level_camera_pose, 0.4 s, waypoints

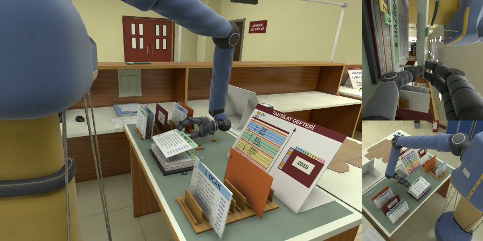R 9 423 1070, -92 -1 -38, 1 -100 0, 0, tips 0 -10 176, 15 10 177, -15 11 179. Base. Camera 1333, 1 33 94, 100 -3 0
R502606517408499462501400500000t500500500i500500500m500500500 B500500500

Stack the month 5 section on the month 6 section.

R502611517408499462501400500000t500521489i500482491m500479490
